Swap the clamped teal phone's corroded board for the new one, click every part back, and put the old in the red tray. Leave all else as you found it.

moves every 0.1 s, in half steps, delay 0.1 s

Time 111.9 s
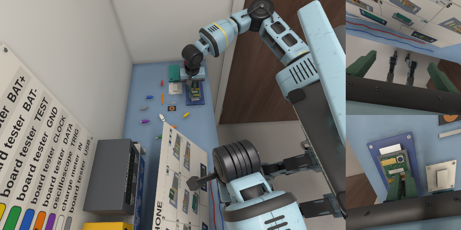C556 R508693412500600500400500500009e576618442 L522649283500600501494499600110e550608212

hold
hold
R500498500500500500510
R500500500500500500504
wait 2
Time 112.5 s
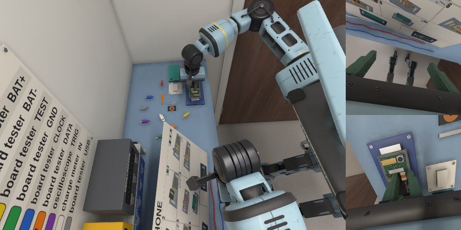C556 R508693412500600500400500500013e576618442 L522649283500600501494499600110e550608212

hold
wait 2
R502490501
R500480500
R489476495
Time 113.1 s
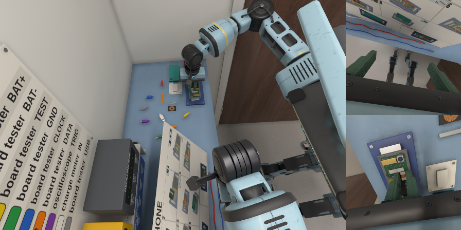C556 R508692413500600500400500500013e577618442 L522649283500600501494499600110e550608212

R475480491500500500503
R457484486
R438490481
R424494477
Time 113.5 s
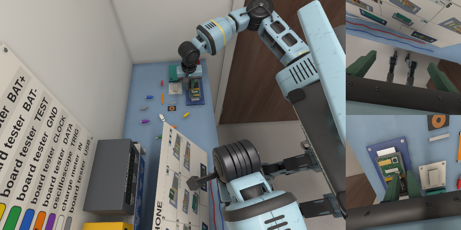C556 R501688410500600500400500500016e569614436 L522649283500600501494499600110e550608212

R417500474
R413506472
R415512473
R421518474
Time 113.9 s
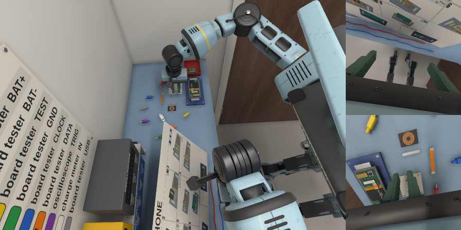C556 R481689404501600500400501500016e553615423 L522649283500600501494499600110e550608212

R431526478
R449532486
R468534491
R483524496
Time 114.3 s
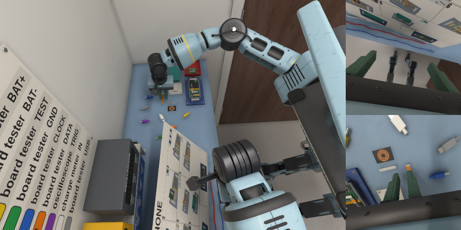C556 R470695401501600500400501500016e544622412 L522649283500600501494499600110e550608212

R494510498
hold
hold
R502510501
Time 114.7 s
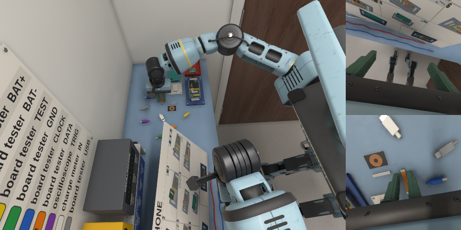C556 R469696400500600500400500500016e543623411 L522649283500600501494499600110e550608212

R500522500
R500520500500498500500
R500512500
hold
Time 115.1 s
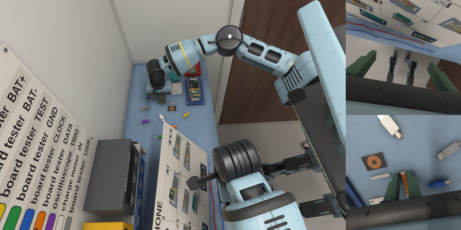C556 R469700400500600500400500500016e543624412 L522649283500600501494499600110e550608212

R500502500
R500500500500500500491
hold
hold
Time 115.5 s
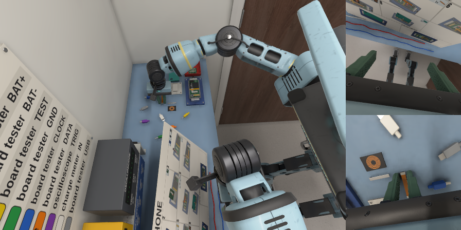C556 R469700400500600500400500499010e543624412 L522649283500600501494499600110e550608212

hold
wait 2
R500492500
R502480501
R512466503
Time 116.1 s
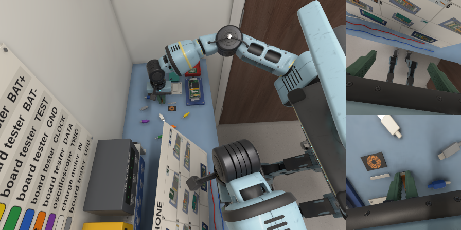C556 R469698401500600500400500500009e543623412 L522649283500600501494499600110e550608212

R526456508
R548456515
R569464522
R587474524
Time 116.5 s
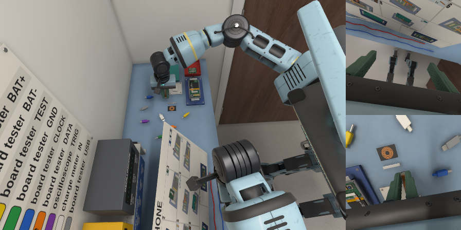C556 R479689403500600500400500500009e552616421 L522649283500600501494499600110e550608212

R597482528
R599490527
R598496529501502498500
R592504527
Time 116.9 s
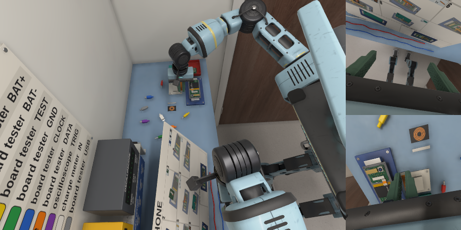C556 R500687409499600500400499500009e570614436 L522649283500600501494499600110e550608212

R578510523
R557516516
R538520511
R520516506
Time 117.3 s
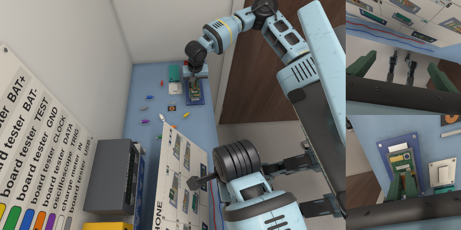C556 R513690412500600500400500500009e581619444 L522649283500600501494499600110e550608212

R506510502
R500506500
hold
hold
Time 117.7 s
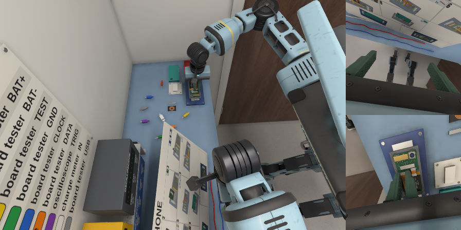C556 R514691413500600500400500500009e582619444 L522649283500600501494499600110e550608212

hold
R500504500
R500508500
R500510500
R500508500
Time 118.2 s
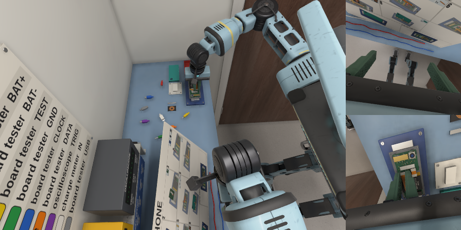C556 R514693413500600500400500500009e581620444 L522649283500600501494499600110e550608212

hold
hold
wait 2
R500502500500500500503
hold
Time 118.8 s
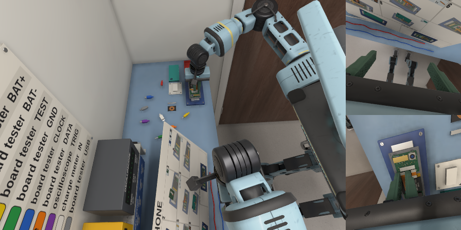C556 R514693412500600500400500500013e581620444 L522649283500600501494499600110e550608212

R500500500
hold
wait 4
R500492500
R501488503
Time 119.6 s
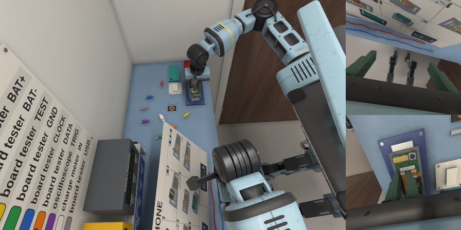C556 R514693412500600500400500500012e581620444 L522649283500600501494499600110e550608212

R500488514
R500494526500500500488
R499500531
R500504529
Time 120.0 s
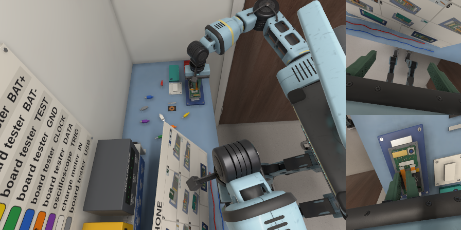C556 R514691417500600500400500500000e583621446 L522649283500600501494499600110e550608212

R501510517
R499514504
R498510499
hold
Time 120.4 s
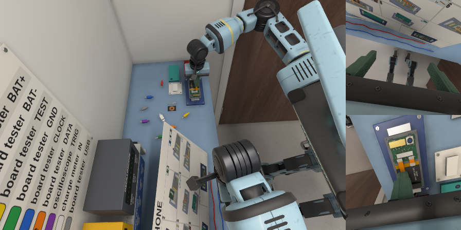C556 R514693419500600500400500500000e584622446 L522649283500600501494499600110e550608212

hold
R500514500
R500520500
R500512500
R500504500
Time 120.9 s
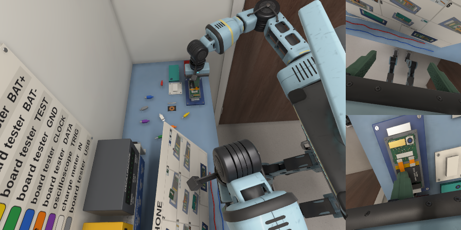C556 R514693419500600500400500500000e584622446 L522649283500600501494499600110e550608212

hold
hold
R498502499
hold
R498502499500500500540
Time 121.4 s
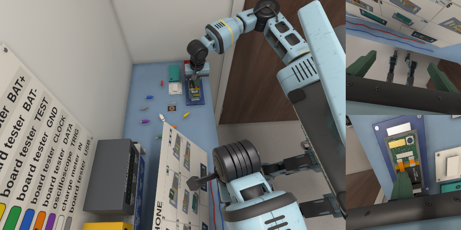C556 R514693419500600500400500500000e584622446 L522649283500600501494499600110e550608212

R498492499500500500540
R497482498500500500540
R488476490499500502537
R474478481
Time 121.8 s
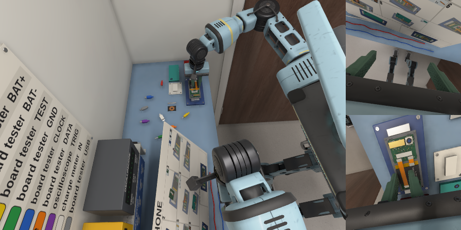C556 R513691419500600500400500500036e583620445 L522649283500600501494499600110e550608212

R452484468
R433490456e430470454
R420498447e416478442
R417506445
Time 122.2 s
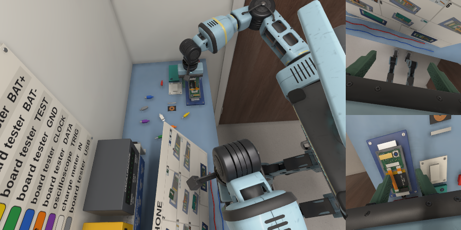C556 R502688411500600500400500500052e569614436 L522649283500600501494499600110e550608212

R419516444
R426526449
R443536463
R462540477
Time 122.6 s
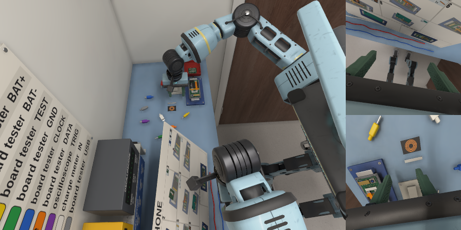C556 R485692400500600500400500500052e554615423 L522649283500600501494499600110e550608212

R481528490
hold
hold
hold
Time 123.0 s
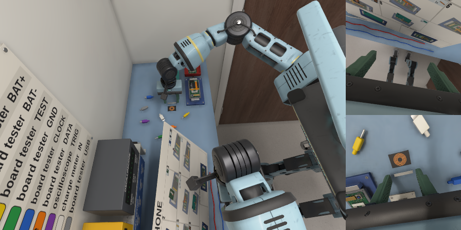C556 R482696398500600500400500500052e551617421 L522649283500600501494499600110e550608212

R500512500
R500522500
R500520500
R500510500
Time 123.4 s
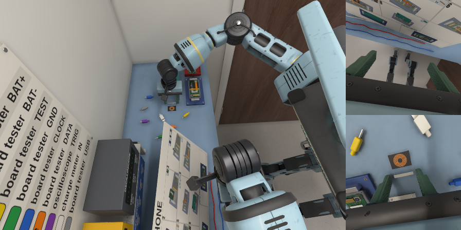C556 R481699398500600500400500500052e551618421 L522649283500600501494499600110e550608212

hold
R502502501
R500502500500500500460
R500500500500500500460
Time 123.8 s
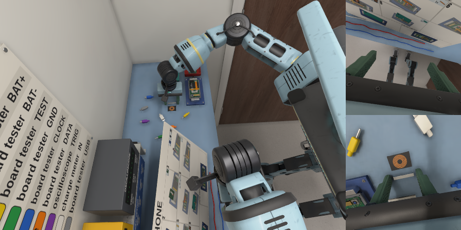C556 R482700398500600500400500500052e550619421 L522649283500600501494499600110e550608212

R500500500500500500460
R500500500500500500490
R500500500500500500490
R500500500500500500490
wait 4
R500490500
